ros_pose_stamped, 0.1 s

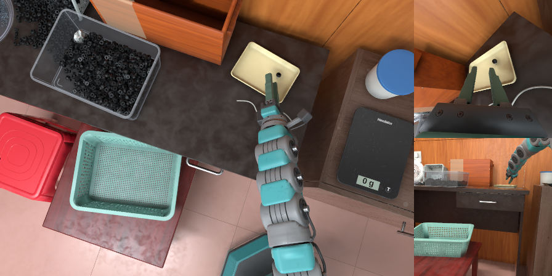R 723 -244 830, 77 -44 -46, -60 -25 -76, 28. Camera 555 32 1782, 11 -5 -99, -45 -89 -1
pose: {position: {x: 0.7233, y: -0.2436, z: 0.8302}, orientation: {x: -0.612, y: 0.599, z: -0.501, w: 0.131}}
gripper: {position: 0.0283}

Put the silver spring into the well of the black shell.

pose: {position: {x: 0.7235, y: -0.2490, z: 0.8257}, orientation: {x: -0.646, y: 0.540, z: -0.539, w: 0.015}}
